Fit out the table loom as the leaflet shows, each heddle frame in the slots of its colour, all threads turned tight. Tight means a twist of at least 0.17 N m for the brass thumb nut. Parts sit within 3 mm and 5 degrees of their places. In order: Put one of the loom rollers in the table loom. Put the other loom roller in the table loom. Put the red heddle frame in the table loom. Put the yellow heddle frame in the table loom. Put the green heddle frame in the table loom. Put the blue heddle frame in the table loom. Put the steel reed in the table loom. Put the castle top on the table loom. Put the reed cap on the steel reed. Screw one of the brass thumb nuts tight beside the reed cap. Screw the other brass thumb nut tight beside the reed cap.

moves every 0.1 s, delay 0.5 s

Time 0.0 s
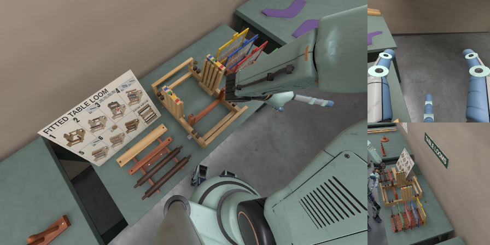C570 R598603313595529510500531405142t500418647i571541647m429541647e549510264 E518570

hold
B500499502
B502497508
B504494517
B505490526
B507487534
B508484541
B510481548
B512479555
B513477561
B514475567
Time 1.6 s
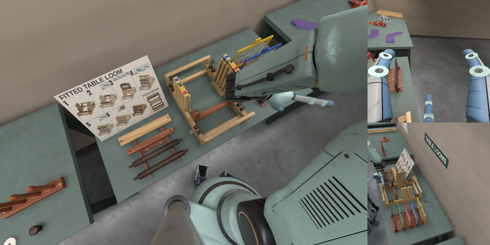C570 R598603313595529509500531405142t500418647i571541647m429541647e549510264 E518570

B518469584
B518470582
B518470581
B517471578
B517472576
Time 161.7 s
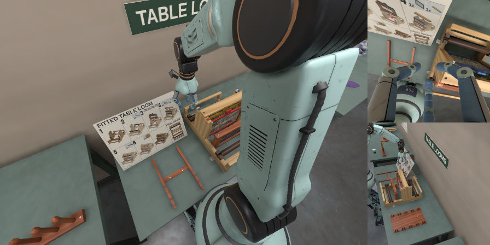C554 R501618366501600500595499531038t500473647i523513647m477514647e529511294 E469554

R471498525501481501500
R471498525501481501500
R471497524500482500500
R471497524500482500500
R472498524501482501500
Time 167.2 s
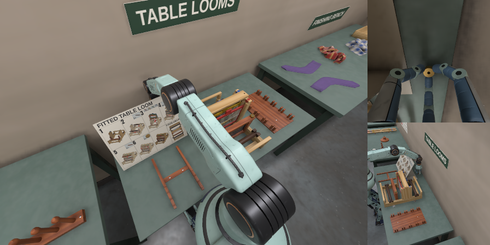C554 R455686405500600500497500600020t500482647i515509646m484509646e496584340 E469554

R500446501500485500500
R500446501499486500500t500506497i494497497m506495497
R500446501499486499500i494496497m507495497
R501446500500485499500
R503448498500484500500
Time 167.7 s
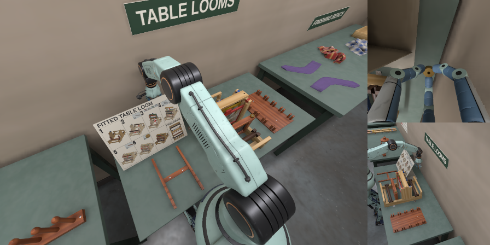C554 R454659405499600500475499597020t500483647i515509646m484509646e498567337 E469554

R509456494500483500500
R515465490500483500500
R520476485500483500500
R524484482500482500500
R528491479499482499500
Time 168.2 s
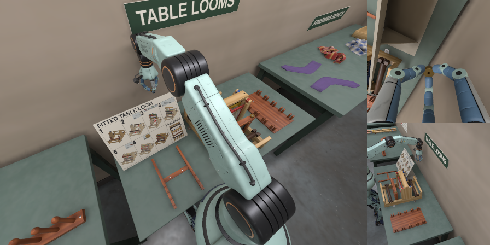C554 R455629406499600500449499586019t500483646i515509646m484509646e500556333 E469554

R530497478499482499500
R532500477500482500500
R533501476500482500500
R533502476500482499500
R532502476500482499500
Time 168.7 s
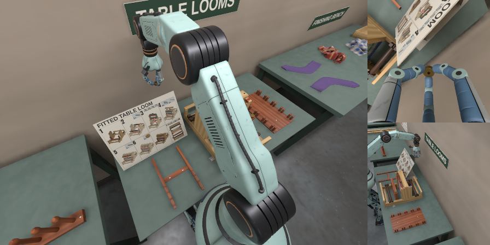C554 R465615399499600500423499564019t500483646i515509646m484509646e507540325 E469554

R532502476499482500500
R532502476499482500500
R533502476500482499500
R533502476500482499500
R532502476500482500500
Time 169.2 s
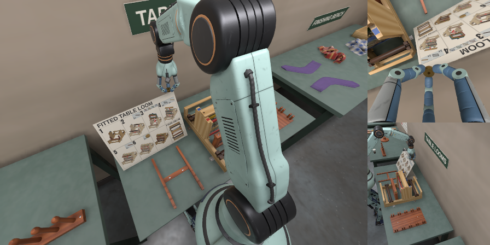C554 R482615386499600500406499535019t500483646i515509646m484509646e518524313 E469554

R532502476499481500500
R533501476499481499500
R533502476500482499500
R532502476500482499500
R533502476500482499500
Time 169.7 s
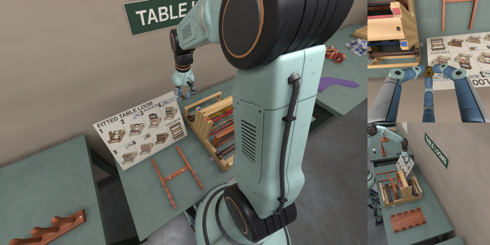C554 R500616373499600500400499501019t500483646i515509646m484509646e527515301 E469554

R533502476500482500500
R532502476500482500500
R532502476500481499500
R531504477499481499500
R529508479499482499500
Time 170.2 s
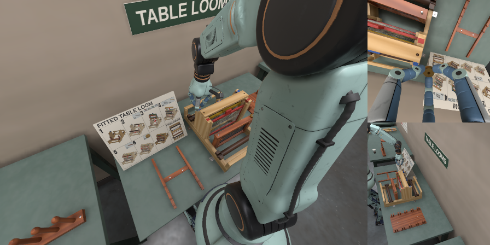C554 R518618359500600500406500467019t500483646i515509646m484509646e533509289 E469554

R525514482500482499500
R520523487500482499500
R515530492500482499500
R509537497500483500500
R504541500500484500500
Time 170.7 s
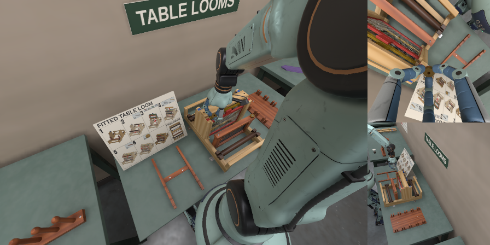C554 R535619347500600500422499437019t500483646i515509646m484509646e537506277 E469554

R501534501500488499500
R500524501500491499500
R500513500
hold
R500500500501500500500
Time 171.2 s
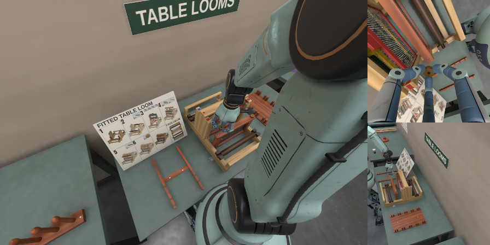C554 R544635342500600499447499415019t500483646i515509646m484509646e538507283 E469554

hold
hold
R501502500i495497498m507494496
R501505500500500501500
R501506500
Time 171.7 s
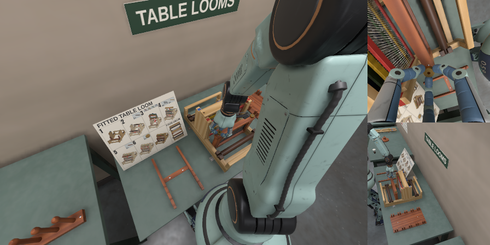C554 R544644342501600499457500410019t500483646i515509646m484509646e538510293 E469554

R500506500
R500506500
R500505500
hold
R500501500
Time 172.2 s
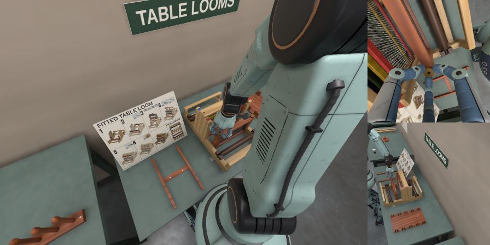C554 R544646342500600500457500410019t500483646i515509646m484509646e538510294 E469554

hold
hold
R500500500500523500500t500507497i493496497m509494495
R500500500500546500500t500508497i491495496m511493495
R500500500499554500500t500509496m511492494
R500500500499555500500i490495495
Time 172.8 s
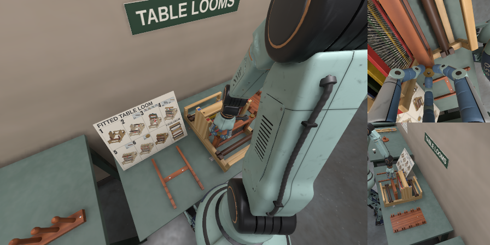C554 R544648342500600500457500410019t500483646i515509646m484509646e539511297 E469554

R500500500500556500500
R499499500500555500500
R500499500500555500500
R500500500499555500500
R500500500499555501500
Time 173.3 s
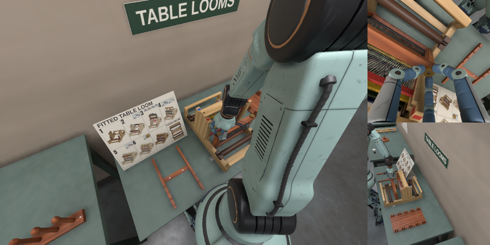C554 R544648342500600499412499453019t500483646i515508646m484510646e539511296 E469554

R500499500500556501500
R500499500500555500500
R500500500500555500500
R500500501500555500500
R500499500499555500500
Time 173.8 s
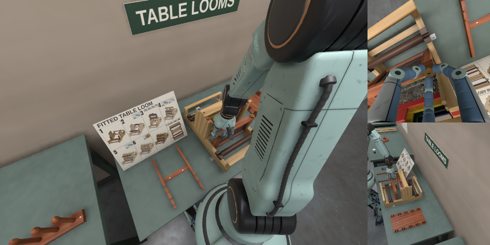C554 R544648342499600499415500552019t500483646i515508646m485509646e539511296 E469554

R500499500499555500500i489497495m510491494
R500500500500555500500
R500500500500555500500
R501499500500555500500
R501499500500555500500
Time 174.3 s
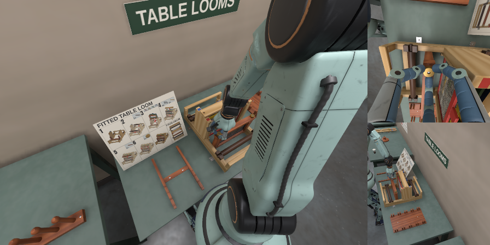C554 R544648342499600500501500600019t500483646i515508646m485509646e539511296 E469554

R500500500500556500500
R500500500500555500500
R501499500500555500500
R500499499500555500500
R500500499500554500500i491496496
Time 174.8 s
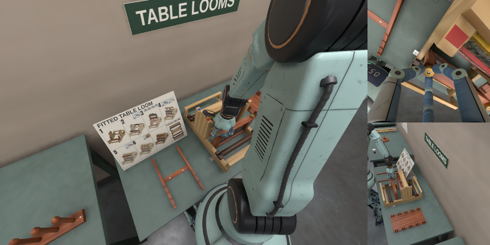C554 R544648342500600500586500550019t500483646i515508646m484509646e539511296 E469554

R500500500499555500500
R500500500499556500500t500507497i493497497m507493496
R500499500500555500500t500502499i497499499m502498499
R500500500500547500500t500499500i500501500m499501500
R500500500500509500500t500497500i502502500m497502500
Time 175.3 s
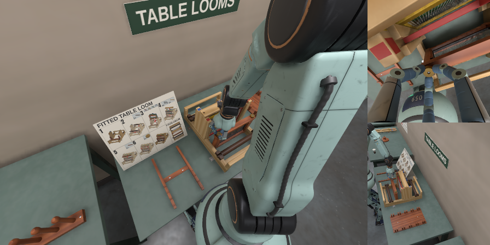C554 R544648342500600501587500451019t500483646i515509646m484509646e538511296 E469554

R500500500500468500500t500497500i502503500m497501500
R500500500500448500500
R500500500500445500500m499500500
R500500500500445500500t500499500i501500500
R497500500501444499500t500498500i501500500
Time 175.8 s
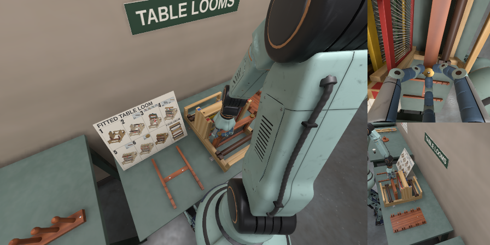C554 R544648342500600500516500401021t500481647i516508647m483510646e538511296 E469554

R499500500501443499500
R501500500500444500500
R501500500500445500500m500501500
R500500500500444500500m499501500
R499500500500444500500
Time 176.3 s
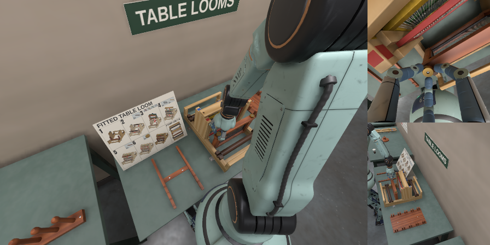C554 R544648342500600500590501456027t500479647i518511646m481511646e539511296 E469554

R500500500501445500500i501500500
R500500500501445500500
R500500500500445500500
R500500500500445500500
R499500500500443499500
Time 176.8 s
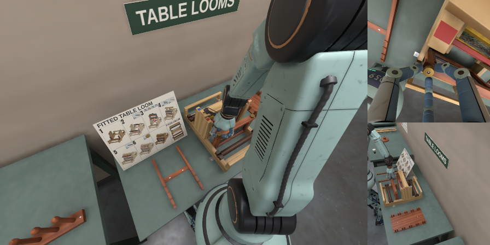C554 R544648342499600500583500556028t500478647i519511647m481511646e539511296 E469554

R499500500500444499500
R500500500500445500500
R501500500500445500500
R500500500501444500500
R500500500501444500500
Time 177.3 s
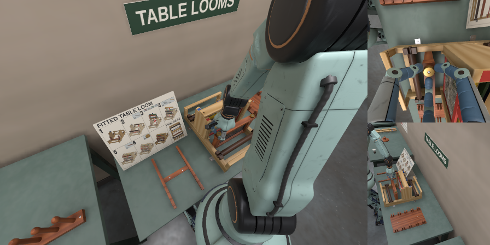C554 R544648342499600500494500600028t500478647i519511647m480511646e539511296 E469554

R500500500500444500500
R500500500500444500500
R500500501500444500500
R500500500501444500500
R498500500501444499500t500506500i496498500m502504501
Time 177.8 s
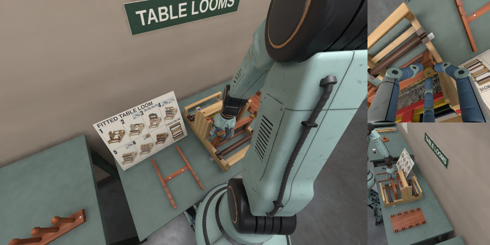C554 R544648342499600500406499535029t500478647i520511647m480511646e539511296 E469554

R498500500501444499500m500502501
R500500500500447500500t500506500i495498500
R501500500500467500500t500502499i499500500m501500500
Rt500505498i496498498m505497498
Rt500508496i492495496m509494496
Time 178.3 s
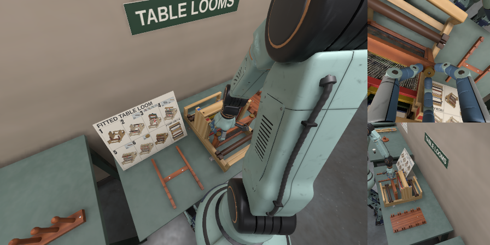C554 R544648342499600500416499446028t500478647i519511647m481511646e539511297 E469554

Rt500509496i491494495m510494495
R500499500500504500500t500509496i490494495
R499499500500523500500t500509496
R499500500500544500500t500508496i493496496m506495497
R500500500500554500500t500507497i493497497m504495498
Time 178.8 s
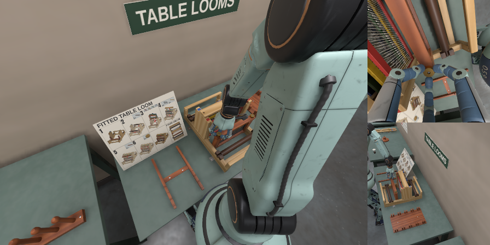C554 R544648342500600500462500407021t500482647i516509646m483510646e538511296 E469554

R500499500499556500500t500508496i492497496m505494497
R499499500499556500500i490496495m506493496
R500500500500556500500t500509496m507493496
R500499500500556500500
R500499500499556500500
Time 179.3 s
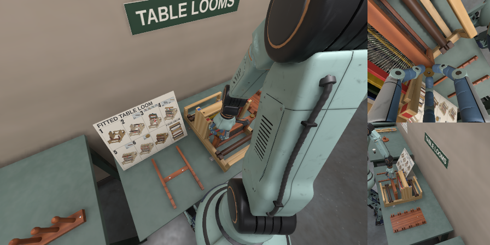C554 R544648342500600500427500432019t500483647i515508646m485510645e538511297 E469554

R500500501499556500500
R500499501500555500500
R500499500500556500500
R500499500500556500500
R500499501500556500500
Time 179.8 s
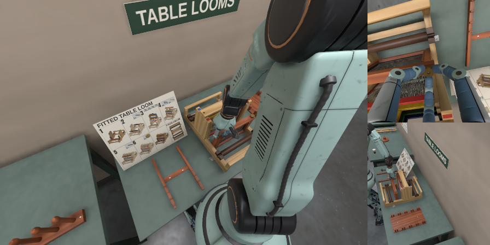C554 R544648342499600500404500530019t500483646i515508646m484510646e539511296 E469554

R500499501500556500500
R501499500500556501500
R501500500500556501500
R500500500500556500500
R500499500499555500500
